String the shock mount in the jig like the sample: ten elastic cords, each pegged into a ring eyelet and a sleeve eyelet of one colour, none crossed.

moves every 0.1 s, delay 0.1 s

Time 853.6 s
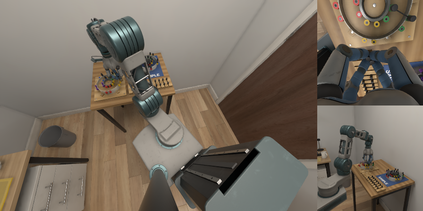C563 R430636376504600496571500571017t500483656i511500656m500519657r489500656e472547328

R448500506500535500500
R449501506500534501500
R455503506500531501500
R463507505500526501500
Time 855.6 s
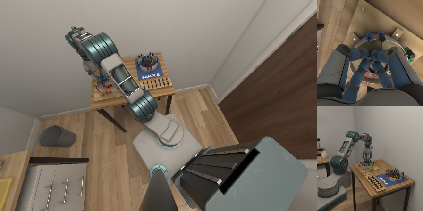C563 R396646381500600494600500496017t500483656i511500656m500519657r489500656e448563338

Ri461499467r540499467
Ri461499467r540499467
Ri461499467r540499467
R500503500i461499467r540499467
R500504500i461498467r540498467
R500506501i461498467r540498467
R499509501i461498467r540498467
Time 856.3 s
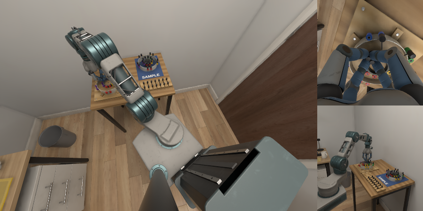C563 R396646381500600494600500496017t500483656i511500656m500519657r489500656e448562338

R500510500i461498467r540498467
R500510500i461498467r540498467
R500510501m500458468r540500466
R500511501
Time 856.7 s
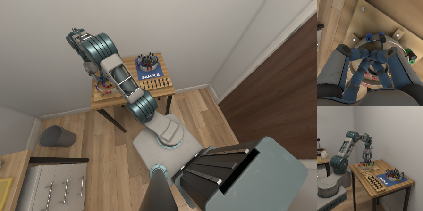C563 R396647381500600494600500496017t500483656i511500656m500518657r489500656e447563338

hold
hold
R499506501t500526483i463500470m500461471r538500469
R500501500t500521488i470500478m500468479r531500477
R500501500t500516492i477500485m500475486r524500485
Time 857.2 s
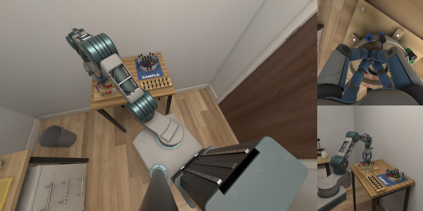C563 R396647381500600494600500496017t500482656i511500656m500519657r489500656e447563338

Rt500511495i484500491m500482491r517500490
R500501501t500509496i487500493m500486493r514500493
Rt500507497i490500494m500488494r511500494
R500501501t500506498i493500496m500491496r509500496
R500498501t500505498i494500497m500492497r508500496
R499495501t500505498i494500497m500493497r507500497
R499492500t500504498i495500497r506500497
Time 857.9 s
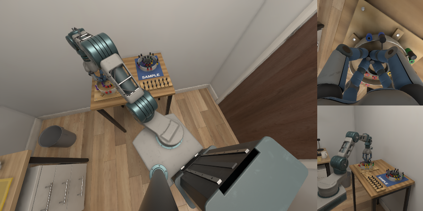C563 R396647381500600494600500496020t500481657i512500657m500520657r488500657e448563338

R499489500i495500498m500493497
R500490500r506500497
R500493500t500504499i495500498m500495498
Rt500503499
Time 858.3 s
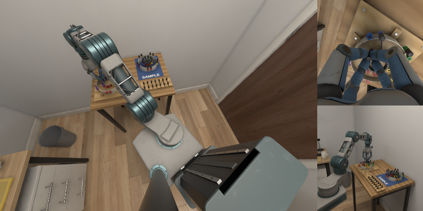C563 R396643381500600494600500496015t500481657i513500657m500516656r488500657e448562337

R500499500r505500498
hold
Ri496500498
R500500501t500505498i493500496m500498499r508500496
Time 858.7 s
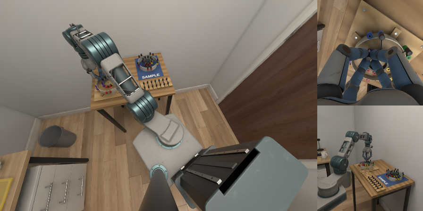C563 R396642381500600494600500496014t500481657i513500657m500514655r487500658e448562337

R497499504500499500500t500511495i484500491m500489495r517500491
R493499508500496500500t500518491i475500484m500480488r526500483
R490500511502490500500t500519489i472500481m500479486r529500480
R489501513503486501500m500484489
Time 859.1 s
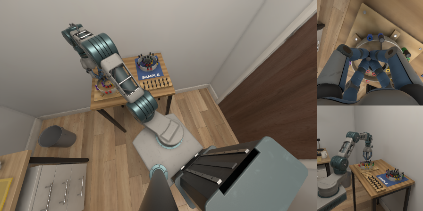C563 R394642383500600494600500500007t500482657i512500657m500508652r489500657e446565340

R489503512503486501500m500486490
R491506510502488500500
R495505505501493500500m500486491
hold
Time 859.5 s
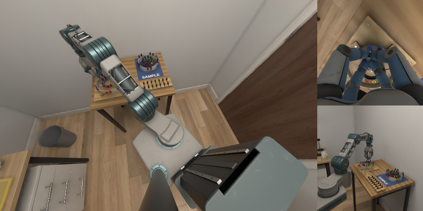C563 R390644387501600497598500520006t500483657i511500656m500508652r489500657e443570342

hold
hold
R499502501
R499503501
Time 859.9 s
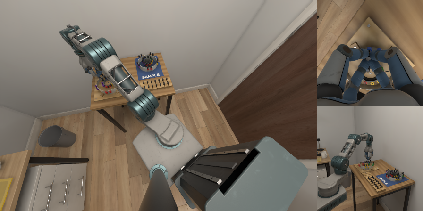C563 R390644388500600498598500520006t500483657i511500656m500508652r489500657e443569342

R499504501t500519489m500487492r528499480
R500505500
R500506500
R499506501m500484489r528500481
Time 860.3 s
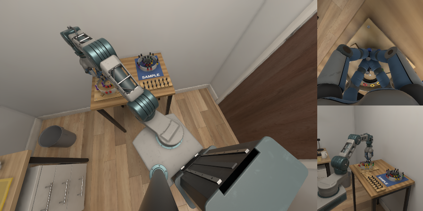C563 R390646388500600498598500520006t500483657i511500656m500508652r489500657e443570342

hold
hold
hold
R500506500t500526483i463500470m500474479r537500469
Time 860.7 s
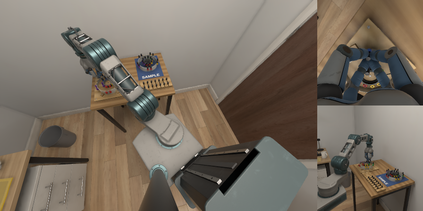C563 R389646388500600498598500520006t500483657i511500656m500507652r489500657e443570343

R500509500t500528481i461500467m500472476r540500466
R500510501i460500466m500472476
R500512501t500529481r540500466
R500514501
